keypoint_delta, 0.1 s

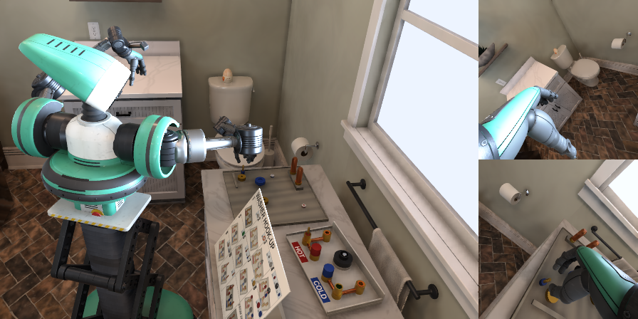R 65 997 1470, 0 100 -1, 98 0 21, 28, tips 15 26 124, 23 69 126, 6 69 125, -10 41 66, -21 39 60. L -394 647 1535, 0 100 0, -22 0 -97, 96, tips 15 12 123, 21 -106 124, 4 -106 125, -13 -107 122, -28 -104 102. Base. Camera 1884, 3 56 83, 100 -4 0

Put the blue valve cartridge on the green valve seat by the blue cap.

R500525499496499499505499501t500500500i500500500m500500500r500500500l500500500 L500500500 B500500500
